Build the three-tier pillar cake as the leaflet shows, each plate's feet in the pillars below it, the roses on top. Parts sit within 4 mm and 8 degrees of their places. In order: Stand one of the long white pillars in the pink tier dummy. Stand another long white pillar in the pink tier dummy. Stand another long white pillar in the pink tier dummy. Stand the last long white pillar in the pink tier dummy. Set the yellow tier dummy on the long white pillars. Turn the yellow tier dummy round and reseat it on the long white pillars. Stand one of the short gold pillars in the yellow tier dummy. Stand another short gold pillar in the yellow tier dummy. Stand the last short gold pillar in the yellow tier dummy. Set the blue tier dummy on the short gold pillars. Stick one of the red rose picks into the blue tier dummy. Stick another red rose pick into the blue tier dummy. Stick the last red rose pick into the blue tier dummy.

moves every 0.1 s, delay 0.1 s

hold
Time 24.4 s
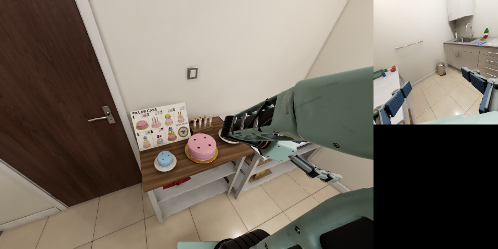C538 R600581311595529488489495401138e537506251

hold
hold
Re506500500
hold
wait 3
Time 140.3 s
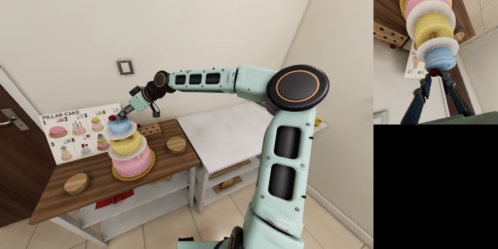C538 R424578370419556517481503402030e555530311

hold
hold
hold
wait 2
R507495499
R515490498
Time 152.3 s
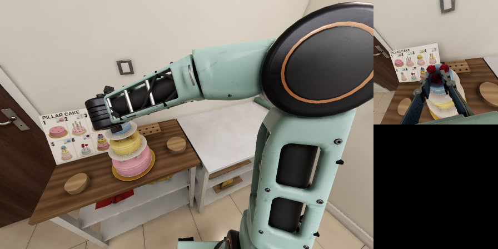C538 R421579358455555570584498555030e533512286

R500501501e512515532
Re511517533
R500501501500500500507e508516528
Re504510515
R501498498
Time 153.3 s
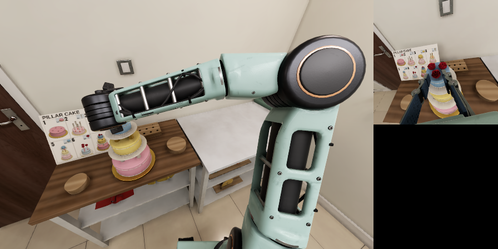C538 R427573350455555570583498555037e544518297

R528478467e530504495
R524482473
R519487479
R513491486
R507495492
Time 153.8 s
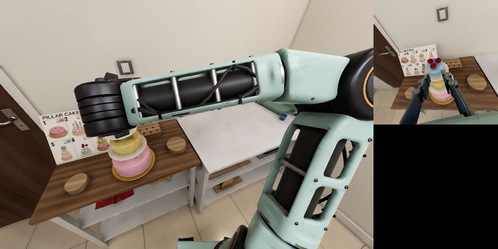C538 R440563335455555570583498555037e559520295

R503498497
hold
hold
hold
hold
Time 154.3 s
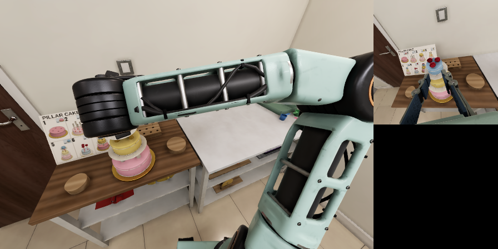C538 R442562334455555570583498555037e561521295

hold
hold
hold
hold
hold
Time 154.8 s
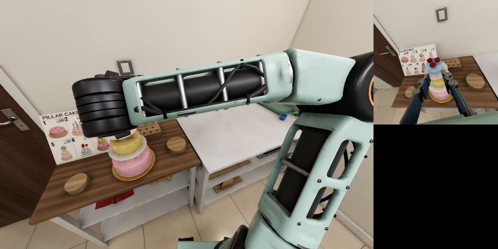C538 R442562334455555570584498555037e561521295

done
